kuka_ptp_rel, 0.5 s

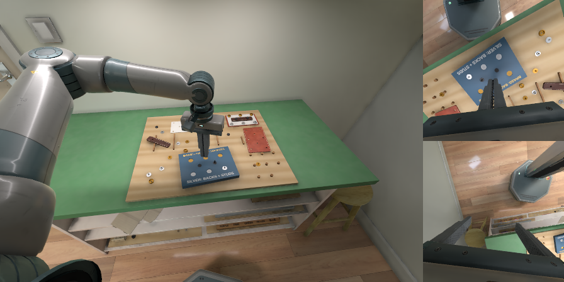R joints 17 109 11 120 -59 104 -147, 347 -493 319, 0 0 -100, 0 100 0, 128. L joints 99 35 -100 116 93 -82 80, 532 131 77, 1 -1 -100, 0 100 -1, 3. Torso joints 616. Base. Head 12 44. Camera 134 16 544, 70 16 -70, 22 -98 0

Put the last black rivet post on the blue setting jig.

L: PTP_REL {A1 -0.35, A2 1.59, A3 -0.14, A4 2.99, A5 -0.88, A6 0.10, A7 1.49}
L: GRIP(0.3)
